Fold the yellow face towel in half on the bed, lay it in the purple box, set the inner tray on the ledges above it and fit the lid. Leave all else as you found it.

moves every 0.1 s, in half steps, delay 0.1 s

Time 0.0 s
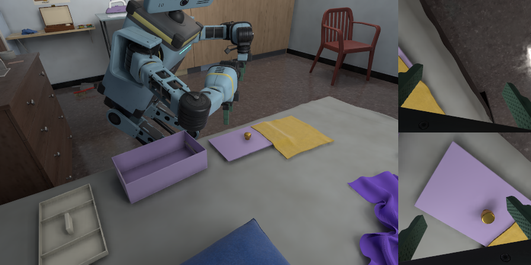C534 R527629474501600501528499596110e491584407 L555613554501600500527500596110e548567631

hold
B501501499
B503504497
B505508494
B508513490
B510517487
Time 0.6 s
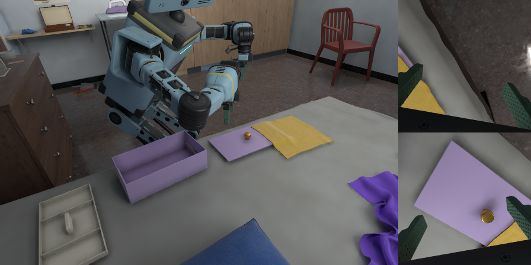C534 R527629475501600501529499596110e491584408 L557613554501600500528499596110e550567632

B513521484
B515524482
B517527479
B519530477
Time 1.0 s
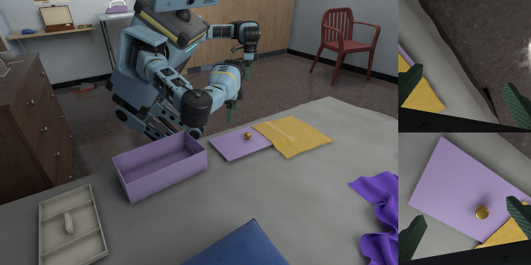C534 R532629477501600501533499594110e493584412 L565613555501600500533500595110e562567633

B520532475
B522534474
B523536473
B524537472
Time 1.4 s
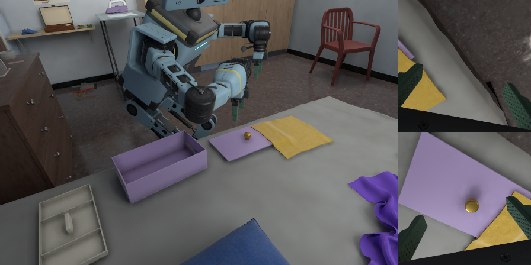C534 R540629481501600500540499592110e496584419 L579613557501600500539500592110e581567634

B524537471
B524537471
B524537471
B523536472
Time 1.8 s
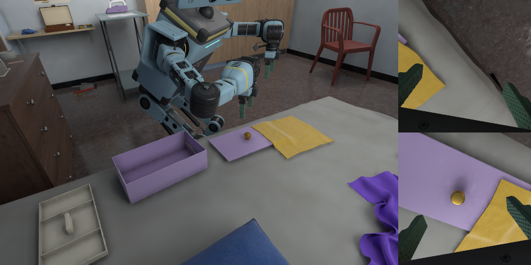C534 R550629485501600500548499588110e501584427 L595613557501600500547500588110e604567634

B522535473
B521534475
B520531476
B518528478
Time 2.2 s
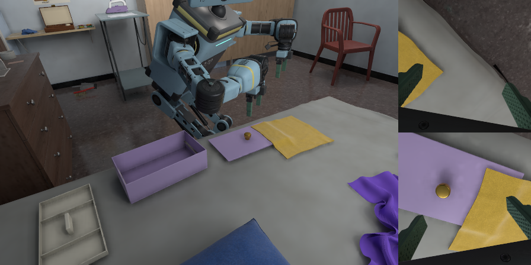C534 R559629488501600500555499584110e505584434 L610613555501600500554500584110e625567632

B516526480
B514523483
B512519485
B510515488
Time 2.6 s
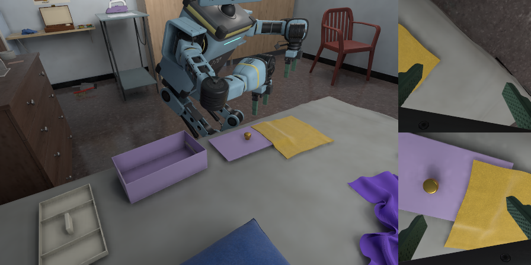C534 R566629489501600500560499580110e509584439 L621613554501600500559500580110e641567629

B507511492
B504507495
hold
hold
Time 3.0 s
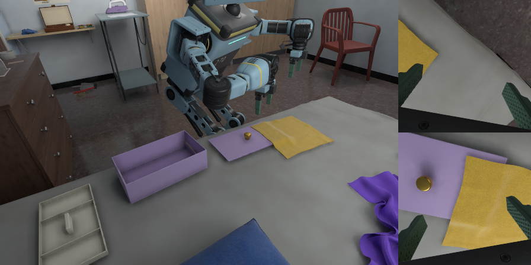C534 R569629490501600500562499578110e511584441 L626614553501600500562500579110e648567627

hold
R500502498500494500491 L502504493500510500491
R501502496500488500483 L508508482500524500483
R500504492500480500500 L511516469500542500500
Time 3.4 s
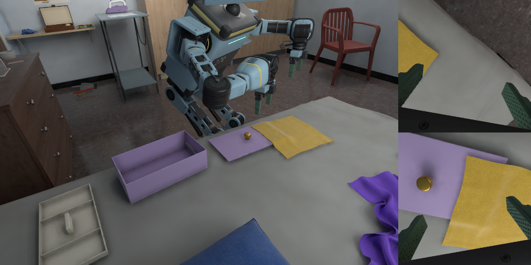C534 R569629490501600500560499580096e510584441 L626614552501600500566500575095e648568626

R497506488500472500491 L514522457500558500491
R497506486500466500500 L518524448500568500500
R499506486500464500491 L520524446500572500491e501504454
R499506486500464500500 L520526446498574500500e499502455
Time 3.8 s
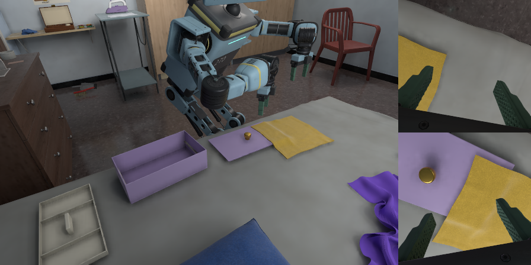C534 R569630487501600500541499591077e508583440 L629619542500600500592500540077e648570616

R499508486500464500492 L520526446498574500492e497504455
R499508486500462500500 L520526446498574500500
R498508484500464500491 L520524446498574499491
R498506484500464500500 L520526448500574498500
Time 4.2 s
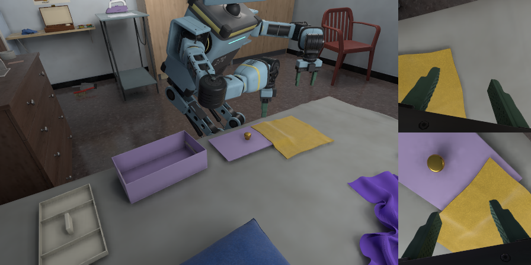C534 R568632484501600500517499598067e507582439 L633624532500600500600500492067e648571609

R499506486500464500491 L520526446500572498491
R499506486500464502500 L518526446498572500500e490502451
R499508486500464502495 L518526446498574500495e489502453
R496510484500464500500 L520526446498572499500e486504450
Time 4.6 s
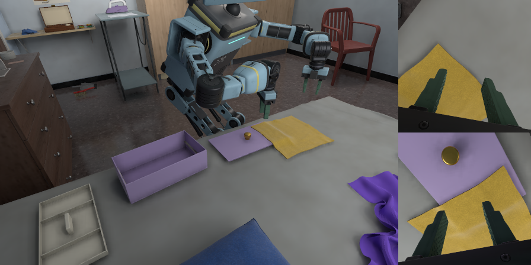C534 R568633481500600501487499599044e504581438 L638630519500600500577500436044e645572595

R496514483500468500500 L520530446498568499500e483506447
R496526474500474500500 L520540446500552500500
R496540468500482500500 L519548450500536500500
R497542470 L513544462498518499500
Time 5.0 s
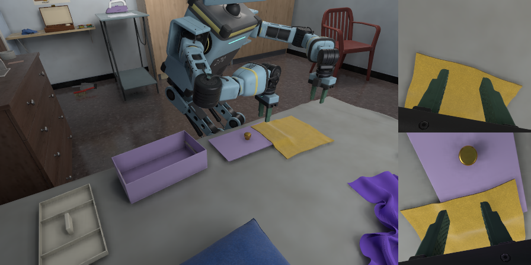C534 R567638476500600500465500594044e501582438 L642638507499600501542501409044e641575583

R496532476 L508534475498506499500
R497516488 L505518488
R499504496
L500500500
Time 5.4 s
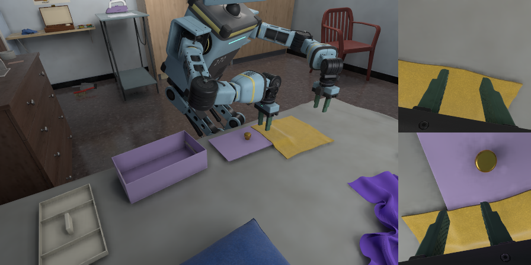C534 R567644472500600500464499593044e499583438 L644644502500600500537500407044e638577580

hold
R502502501500498500496 L498504499
R509510502 L493514496
R517522504500498500496 L484526494
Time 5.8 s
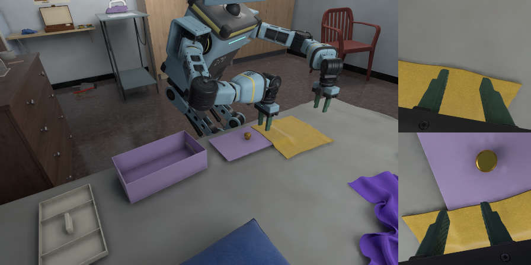C534 R567644472500600500463500593040e500584438 L643644502500600500537500407044e638578579

R532538507 L472548488500498500500
R544552510498498500500e545522516 L463566482500496500500
R540556511498498500500e544522518 L461570483500496500500
R533550508500498498500 L470562487
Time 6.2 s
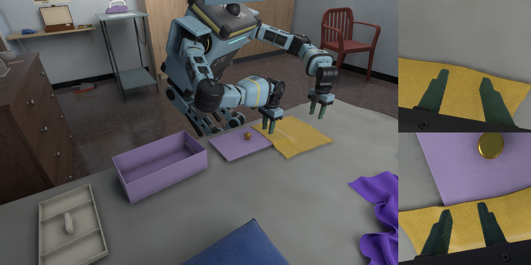C534 R573652473499600500462500592036e506587440 L638654500500600500538500407044e635583576

R518540506 L484546492
R507532502 L493534498
R502522500 L500520500
R500512500 L500514500
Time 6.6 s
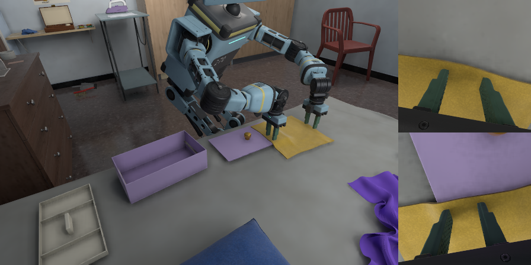C534 R578661475500600500461500592036e510591443 L634664498500600500539500408044e631588573

R500506500
hold
hold
hold
hold
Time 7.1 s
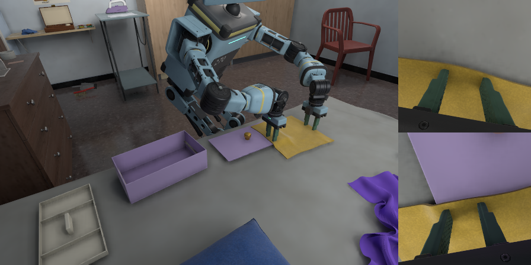C534 R578662475500600500461500592036e510592444 L634666498500600500539500408044e630589573

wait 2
L502506500
L502510500
L500508500
L500506500
hold
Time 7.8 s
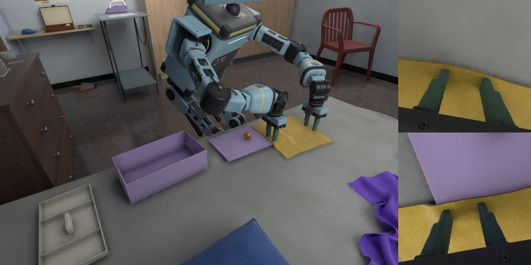C534 R578662475500600500461500592036e510592444 L634667498500600500539500408044e630590573

hold
R498506500500500500490 L500506500500500500490
R498506500500500502490 L500506500500500500490
R498506499500500502490 L500506500502500500490
R498506499500500500490 L500506500502500500490
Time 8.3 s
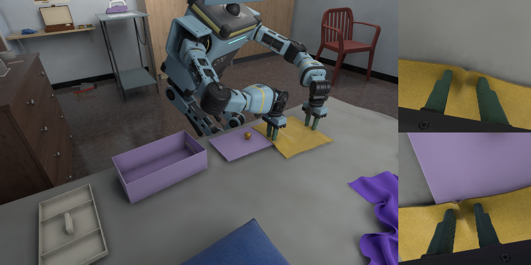C534 R578662475500600500461500592018e510592444 L634667498500600500539500408028e630590572

R498506499500500500491 L500506500500500500490
R498506500500500502492 L500506502500500500490
R498506500500500502495 L500506502500500500490
L500506502500500500492
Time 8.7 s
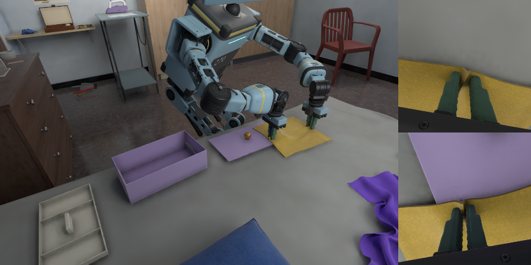C534 R579662474500600500461500592005e510592444 L634667498500600500539500408010e630590572

R498506500500500500500
hold
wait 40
R496502499 L500500502
R496492499 L500490502e506488501
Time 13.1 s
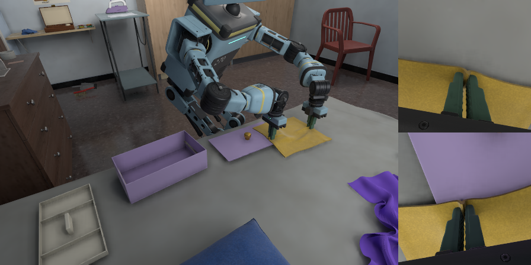C534 R579662475500600500461500592004e510592444 L634667498500600499539499408006e630590573

R498480499500500500490 L500476502502500501495
R500470500500500500500 L500464500
R500468500 L500464500500500500500
R500472500 L500468500
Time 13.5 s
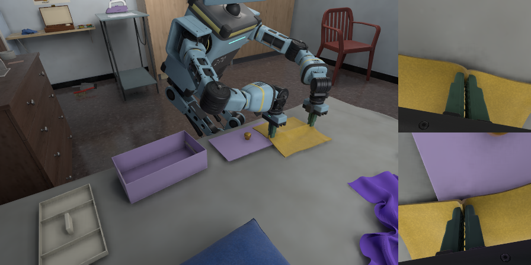C534 R578657474500600500461500592004e510589443 L634661498500600500539500408004e632586573

R500482500 L500478500
R500492500
hold
hold
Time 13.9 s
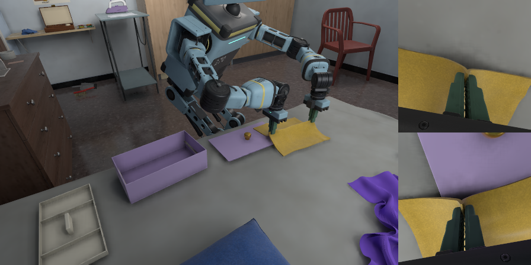C534 R578654474500600500461500592004e510589442 L634657498500600500539500408004e633584574

hold
R502486500 L500486500
R506468501 L504468501500498500500
R523450503500498500500 L520448507500496500500
R544442504500496500500e542470502 L538440513500496500500
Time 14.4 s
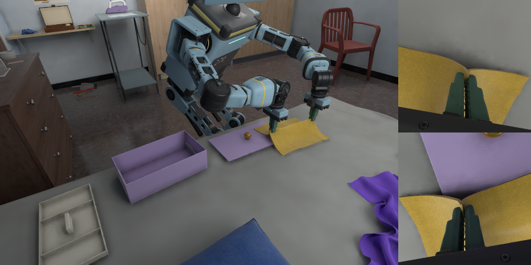C534 R579649474500600500461500592004e511586442 L634652498500600500540500408004e635582575

R569444506500492502500 L562438520500494500500
R586452508500490502500 L576444525500492502500
R595456510500490500500 L585448527500490500500e520464522
R597458509498490499500 L587448526500488500500
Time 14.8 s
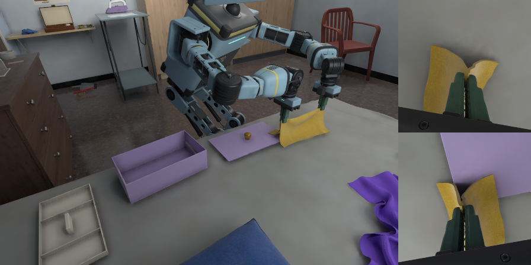C534 R592639476499600501456499590004e523582445 L646641502500600500543500410004e638577579

R596458507498490499500 L587448526500488500500
R593460510500490498500 L581454530500490500500
R571476520500492498500 L562470534500492498500
R542496529500494498500 L537490540500494498500
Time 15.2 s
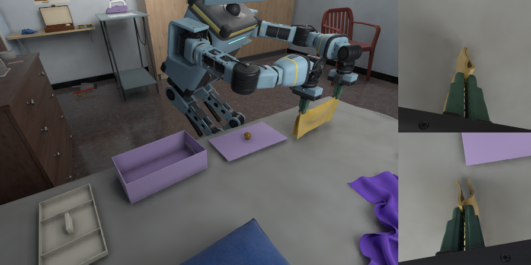C534 R615629478500600500449499586004e543576457 L666629509500600500551500414004e642569583

R508522541 L504518549
R482542552500498500500e499520504 L479542557e520518565
R469554557 L467556559500498502500e517522568
R464556556 L465558558500498502500
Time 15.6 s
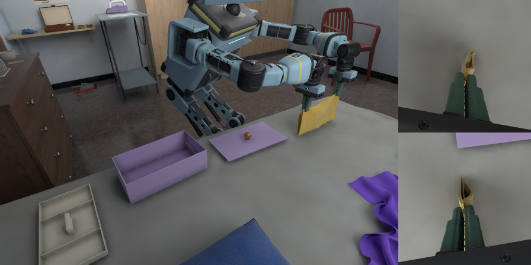C534 R616635488500600500447500585004e545579459 L666635520501600500552499415004e646572597

R464562556 L466562554
R466564554 L466564554
R468564553 L468564553
R468564553 L467564551
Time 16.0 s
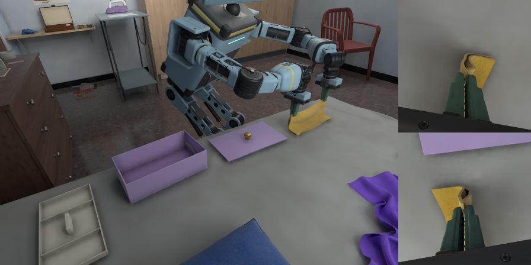C534 R608648500500600500447500585004e543588461 L659648531500600500553500415004e646579609

R469562551 L469562549
R472556546 L472558546
R478542536 L480544536
R485528524500498498536 L485528524500500500536e499504515
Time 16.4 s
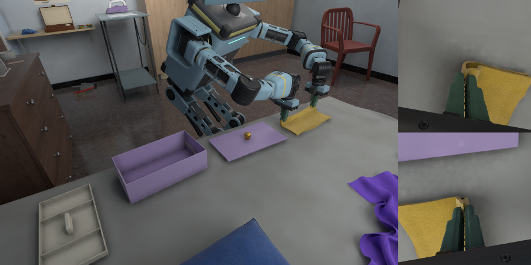C534 R602660509500600500447500585004e542595464 L653660541500600500553500415004e645583616

R494514510 L492512510
R499504502500500500500
hold
hold
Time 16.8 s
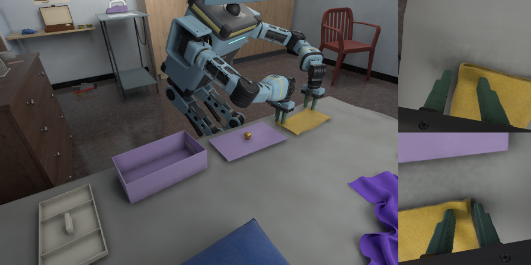C534 R600664512500600500447500585034e541597466 L651663544500600499552499415040e645584618

hold
R500498498
R498492499 L500492502
R498482499 L502480501
R498466499e503480489 L502466501
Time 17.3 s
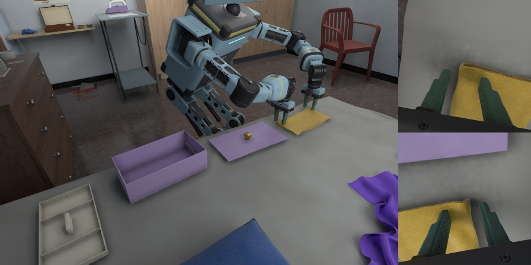C534 R600663512500600500447500585040e541597465 L651663544500600500553500415040e645584618

R498456499e504474485 L502456501
R498462499 L502462501
R498474499 L502474501
R500486498 L502488501
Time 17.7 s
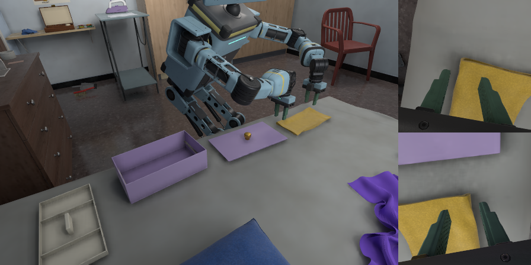C534 R600655512500600500447500585040e542593463 L652655544500600499553499415040e646580620

L500496500
hold
hold
hold
R505514503500500500503 L499514496500500500503
